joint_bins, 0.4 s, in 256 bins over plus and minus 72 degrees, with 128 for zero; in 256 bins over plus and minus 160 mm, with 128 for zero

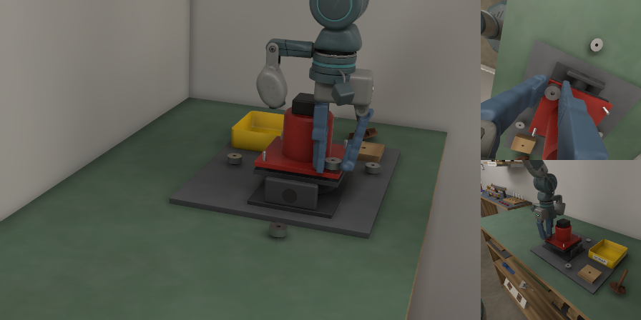R joints -17 36 111 1 33 83, 522 151 87, 0 1 -100, 91 40 0, 24. Torso joints 256. Camera 40 1086 488, 53 -77 -36, -82 -58 4

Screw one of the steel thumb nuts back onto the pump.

128 129 127 128 129 126 96 128
